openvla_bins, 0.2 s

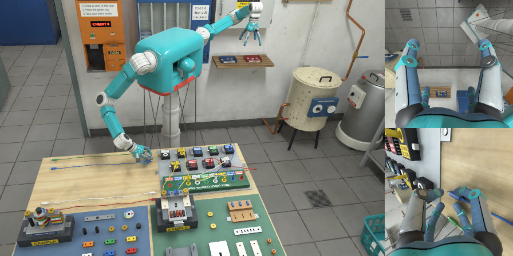R -259 179 1801, 60 51 62, -73 3 68, 31, tips 0 -22 123, 22 0 123, 0 22 124, -22 0 123. L 380 -574 2004, -4 80 60, -59 47 -66, 126, tips 0 73 123, 73 0 123, 0 -73 123, -73 0 123. Base. Camera 1267, 4 -80 -60

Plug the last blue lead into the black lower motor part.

127 135 132 128 128 128 62 128 128 128 128 128 128 128 128 128 128 128 128 128 128 128 128 128 128 255 128 128 128 128 128 128 128 128 128 128 128 128 128 128 128
